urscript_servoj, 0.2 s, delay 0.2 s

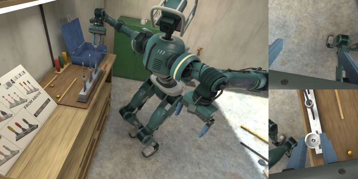R joints 137 92 -107 120 -67 88 -16, 363 -337 1045, 32 37 -87, 77 -64 0, 27. L joints 26 113 -11 108 115 -98 12, 310 471 1044, 0 0 -100, 0 -100 0, 110. Torso joints 312. Base. Camera 755 639 1481, -50 -61 -61, -82 55 13
servoj([2.3847, 1.6008, -1.8629, 2.0939, -1.1621, 1.5402, -0.2836]) # right
rq_move(193) # right
servoj([0.4502, 1.9638, -0.1934, 1.8828, 1.9988, -1.7191, 0.2170]) # left
rq_move(0) # left
set_torso([0.312])
set_base([0.000, 0.000, 0.0000])

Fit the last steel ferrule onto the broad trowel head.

servoj([2.3714, 1.6122, -1.8693, 2.1047, -1.1737, 1.5259, -0.2898]) # right
rq_move(255) # right
set_base([0.000, 0.000, 0.0003])
